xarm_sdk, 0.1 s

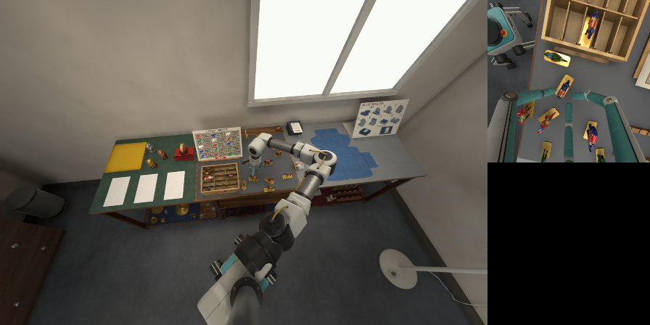R 396 -496 109, 0 0 -100, 60 -80 0, 30, tips 0 -38 199, 12 6 200, -12 7 200. Base. Head -44 58. Camera 41 -60 1140, 38 -36 -85, -69 -72 0
arm.set_servo_cartesian([395.9, -495.8, 109.3, 179.9, 0.1, 36.8])
arm.set_gripper_position(147)
arm.move_thumb(0.0, -38.1, 199.4)
arm.move_index(11.6, 6.3, 199.6)
arm.move_middle(-11.5, 6.7, 199.7)
base.move(0.0, 0.0, 0.0)
head.move(-43.8, 58.0)

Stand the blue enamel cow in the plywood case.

arm.set_servo_cartesian([395.3, -495.6, 84.9, 179.9, 0.1, 36.8])
arm.move_thumb(0.0, -38.2, 199.4)
arm.move_index(10.9, 5.9, 199.5)
arm.move_middle(-11.0, 6.4, 199.7)
base.move(0.0, 0.1, 0.0)
head.move(-43.7, 58.1)
